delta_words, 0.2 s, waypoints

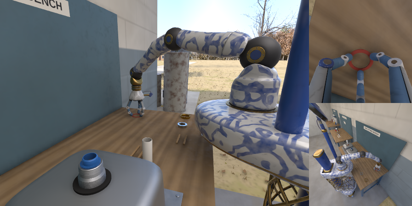R -110 334 961, -1 100 0, -24 0 -97, 51, tips 0 -31 147, 30 17 147, -30 17 147. Base. Camera 349, 0 27 96, 100 0 0

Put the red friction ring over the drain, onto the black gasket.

R up 23 near 7 tipaway 0 close 15t500506498i493495498m508495497 B500500500
